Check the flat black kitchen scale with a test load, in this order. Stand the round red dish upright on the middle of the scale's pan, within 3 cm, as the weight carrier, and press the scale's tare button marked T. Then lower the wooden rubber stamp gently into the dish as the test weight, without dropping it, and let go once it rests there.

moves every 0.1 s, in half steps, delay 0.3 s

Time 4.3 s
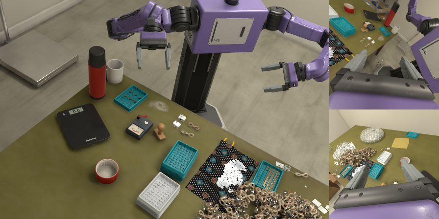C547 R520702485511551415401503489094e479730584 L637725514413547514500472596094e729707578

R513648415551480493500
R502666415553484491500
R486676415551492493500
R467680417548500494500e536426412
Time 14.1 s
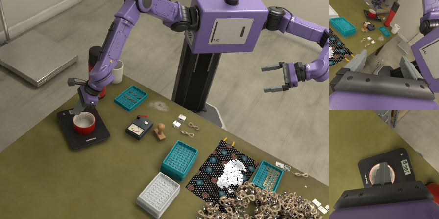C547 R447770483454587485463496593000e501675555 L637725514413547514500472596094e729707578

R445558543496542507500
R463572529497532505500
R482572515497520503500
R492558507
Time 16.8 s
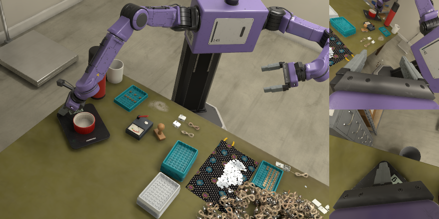C547 R428787498446584504509500600000e498690548 L638725514413547514500472596094e729708578

R500446500
R502456502
hold
R500490500
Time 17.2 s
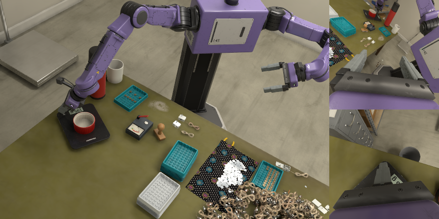C547 R428784497446584504508500600000e498687549 L637726514413547514500472596094e729708578

hold
hold
hold
R504476499
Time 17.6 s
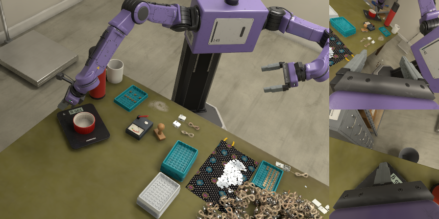C547 R428779498446584504509500600000e498684551 L637725514413547514500472596094e729708578

R511452494500498500500
R534430477502490498500
R562426458503480497500
R591440438503468495500
R610462426504462493500
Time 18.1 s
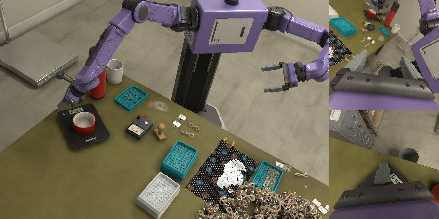C547 R429776497446584504508500600000e499682551 L637725514413547514500472596094e729708578

R620482418506456491500e533472489
R625490417506454491510e532480484
R628494421506452489506e530484486
R630494430505452489506
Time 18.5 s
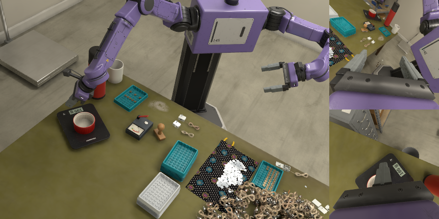C547 R441766489447585498494499600000e503674553 L637725514413547514500472596094e729708578

R633494443505452489500
R637496454504452491512
R640496469504450491500
R643498482504450491512
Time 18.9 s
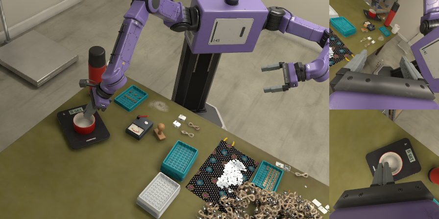C547 R461765477454588488468496595014e508671551 L637726514413547514500472596094e729708578

R645498501505450489500
R646500516506452489513e513470523
R645502530506452489500e513468525
R645502540506454489508
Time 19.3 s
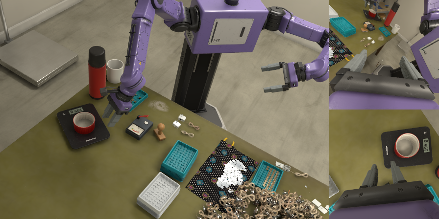C547 R484764470463590479444496583038e511668552 L637725514413547514500472596094e729708578

R643504548504456491500
R640504553504460491500
R632508551504468493500
R621514547503476495500
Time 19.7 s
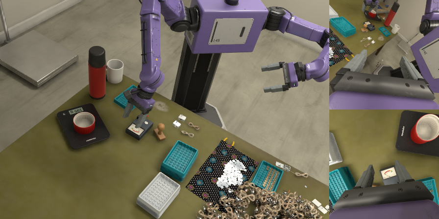C547 R507764474474593473423497564059e514663555 L637725514413547514500472596094e729707578

R595526533e536488487
R567534521e536496477
R537530510e525502479
R516516503500500498500e511502488
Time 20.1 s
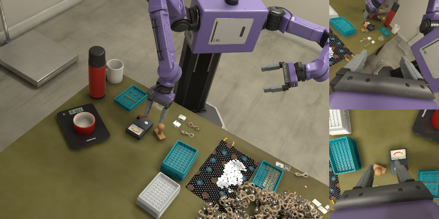C547 R529765482483594471412499548059e517659558 L637725514413547514500472596094e729707578

R504506501
hold
hold
hold
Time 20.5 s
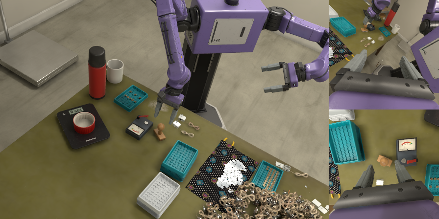C547 R538770485484594471411499545059e522658555 L638726514413547514500472596094e729708578

R497518495500500500496
R492538490500500500492
R489556483
R490560481
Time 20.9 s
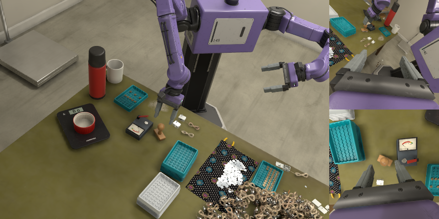C547 R538770485485594471411500545059e522658555 L637725514413547514500472596094e729708578

R491554484
R492542488
R495526493
hold
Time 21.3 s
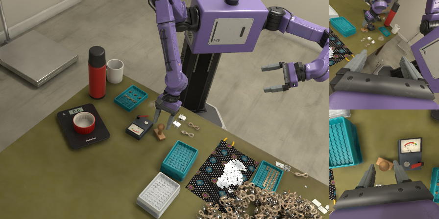C547 R536778482485595471411500545051e522662550 L637726514413547514500472596094e729708578

R500504498
R502500500500500500460
R502500500500500500460
R500500500500500500463
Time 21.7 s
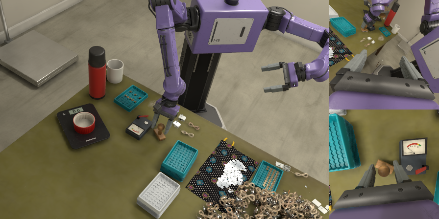C547 R535783481485595471411500545051e523665546 L637725514413547514500472596094e729708578

hold
R500498500
R500486500
R500468500
R500444500
R500426500e484470544
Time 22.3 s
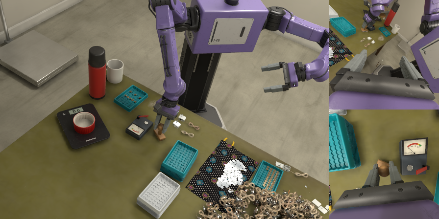C547 R536783481485595471411500545029e523665545 L637725514413547514500472596094e729708578

R500412500e483468551
R500408500e484468554
R500414500
R500428500
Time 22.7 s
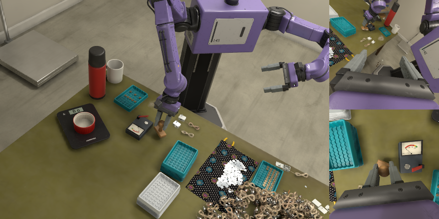C547 R536776481485594471411500545029e521662550 L637725514413547514500472596094e729708578

R500452500
hold
hold
hold
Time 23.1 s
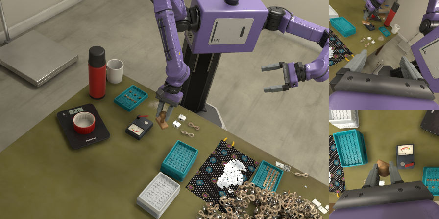C547 R536762481485594471411500545029e519658558 L637725514413547514500472596094e729708578

hold
R479496495500504500500
R454494488500510500500
R418490480500520500500
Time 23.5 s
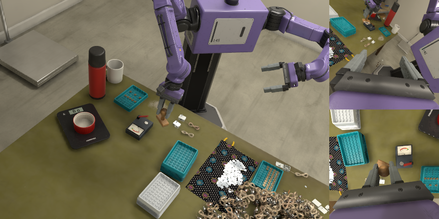C547 R536759481485595471411500545029e518657560 L637725514413547514500472596094e729708578

R395490475500528500500
R375490473500534500500
R366490475500538500500e476518497
R362490478500542502500
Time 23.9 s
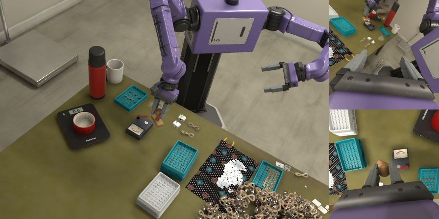C547 R528758479483595472414500551029e516658560 L638725514413547514500472596094e729708578

R360492484500544502500
R359496490500544502500
R357500497500544502500
R359504508500544502500
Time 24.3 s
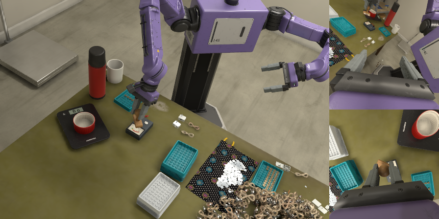C547 R507756475478595476427500568029e511661560 L637725514413547514500472596094e729707578

R359510518500542502500
R365514530500540500500e474528498
R369518537500536500500
R381520538500530502500
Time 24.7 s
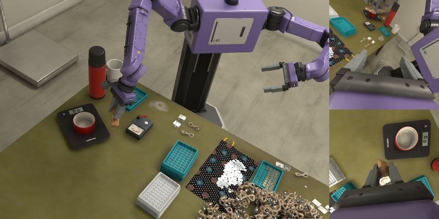C547 R484756474473595483446500584029e507666558 L637725514413547514500472596094e729707578

R396524535500522502500
R423526526500514502500
R445528519
R471522512
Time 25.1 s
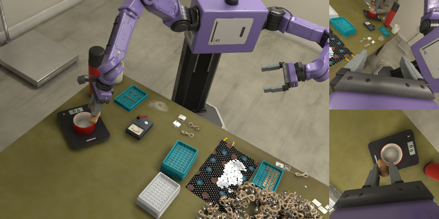C547 R463759479470595488463500593029e502671558 L637725514413547514500472596094e729708578

R487512505
hold
hold
hold
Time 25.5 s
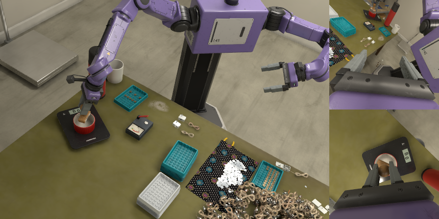C547 R454764482469595489467500594029e498675559 L637725514413547514500472596094e729708578

hold
R500512500
R500526500
R500540500
R500544500
R500542500
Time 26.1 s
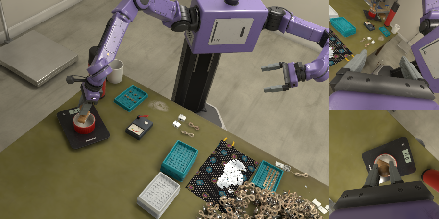C547 R454764482469594489467500594029e498675559 L637725514413547514500472596094e729708578

R502536500
R502528500
R502522500
R500516500
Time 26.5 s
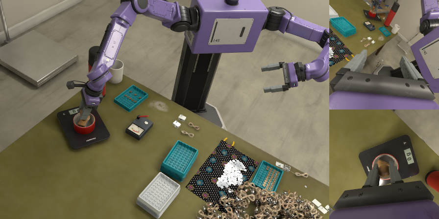C547 R453771482469594489467500594029e497679557 L637725514413547514500472596094e729708578

R500512500
R500510500
R500508502
hold
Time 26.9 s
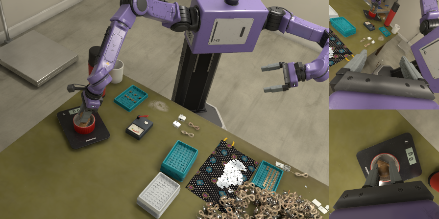C547 R454775482469594489467500594029e496681556 L637725514413547514500472596094e729708578

hold
R500504500500500500518
hold
hold
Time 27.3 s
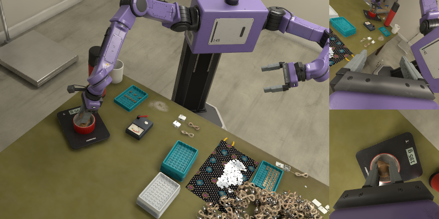C547 R454776482469594489467500594029e496681556 L638725514413547514500472596094e729708578

hold
R500494500
R502478502
R502458502
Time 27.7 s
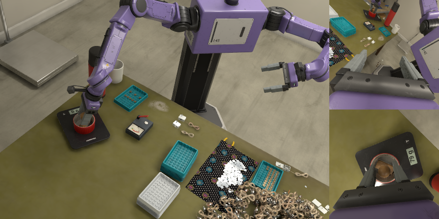C547 R454777482469594489467500594047e496682555 L637726514413547514500472596094e729708578

R506430501
R508408502500500500540e518454522
R510398502500500500540e522450523
R509398504500500500540e522452523
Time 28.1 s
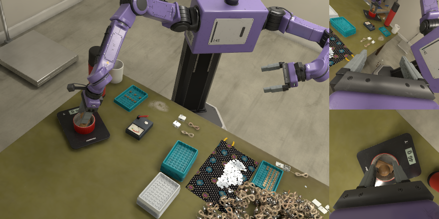C547 R454773482469594489467500594047e496680556 L637725514413547514500472596094e729708578

R509410504500500500513
R507426504
R505454503
hold
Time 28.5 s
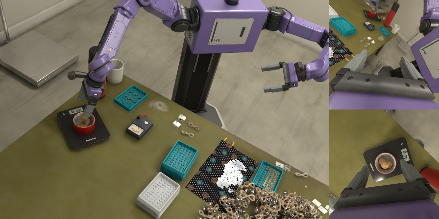C547 R455757483469594489467500594093e499673560 L637725514413547514500472596094e729708578

hold
hold
hold
R500498500
